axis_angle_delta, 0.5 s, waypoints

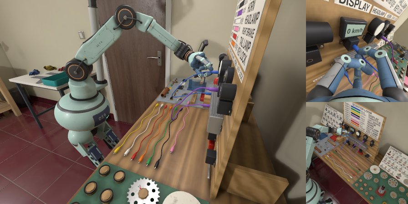R 662 109 1125, 69 -69 -19, -72 -67 -18, 18, tips 0 28 101, 8 7 143, -9 8 143. Base. Camera 658 -554 1305, -35 80 -48, 92 38 -4

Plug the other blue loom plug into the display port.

position: -0.7 -0.5 -0.3; rotation: -0.03 -0.18 0.98 0.6; gripper: 1.6; thumb: 0.0 0.0 0.2; index: -1.7 -1.0 -1.2; middle: 1.8 -1.2 -1.3
base: 0.0 0.0 0.0
